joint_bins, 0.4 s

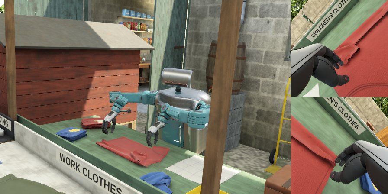R joints 92 61 -74 128 55 -81 64, 524 -234 77, 0 0 -100, 100 3 0, 28, tips 15 25 124, 21 68 126, 4 69 125. L joints 111 29 -94 139 58 -99 111, 428 78 76, 0 0 -100, -100 -4 0, 31, tips 15 -24 124, 21 -70 126, 4 -70 125. Torso joints 169. Base. Camera 1667 1258 718, -68 -70 -20, -72 69 6

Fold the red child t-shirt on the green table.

128 129 128 130 128 127 129 76 128 128 128 128 128 128 128 128 128 128 127 128 129 129 127 130 84 128 128 128 128 128 128 128 128 128 128 107 128 128
